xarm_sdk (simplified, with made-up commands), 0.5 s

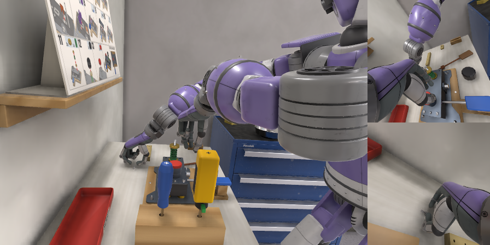R 596 -297 7, 0 0 -100, 97 -23 0, 7, tips 17 31 106, 18 63 108, 6 43 74, -10 40 66. L 419 -116 164, 0 0 -100, -41 91 0, 20, tips 15 -29 125, 24 -64 126, 6 -64 125, -10 -40 66. Base. Camera 552 501 403, -16 -95 -26, -99 14 9
right.set_servo_cartesian([595.8, -297.0, 7.2, -179.9, 0.1, 76.8])
right.set_gripper_position(62)
right.move_thumb(17.5, 31.1, 106.0)
right.move_index(17.8, 62.8, 107.6)
right.move_middle(6.5, 43.4, 74.3)
right.move_ring(-9.8, 40.0, 66.5)
left.set_servo_cartesian([419.3, -115.6, 164.1, 179.8, 0.1, -155.6])
left.set_gripper_position(173)
left.move_thumb(15.2, -29.4, 124.6)
left.move_index(23.6, -63.8, 125.9)
left.move_middle(5.9, -64.1, 125.4)
left.move_ring(-10.0, -40.2, 66.5)
base.move(0.0, 0.0, 0.0)

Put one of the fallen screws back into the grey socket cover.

right.set_servo_cartesian([594.4, -296.6, 6.8, -180.0, 0.2, 69.4])
right.set_gripper_position(61)
right.move_thumb(17.5, 31.0, 105.9)
right.move_index(17.6, 62.5, 107.6)
right.move_middle(6.4, 43.4, 74.4)
right.move_ring(-9.8, 40.0, 66.6)
left.set_servo_cartesian([419.5, -115.7, 164.0, 179.8, 0.0, -155.6])
left.set_gripper_position(172)
left.move_thumb(15.4, -29.5, 124.6)
left.move_middle(5.9, -64.0, 125.4)
left.move_ring(-9.9, -40.2, 66.7)
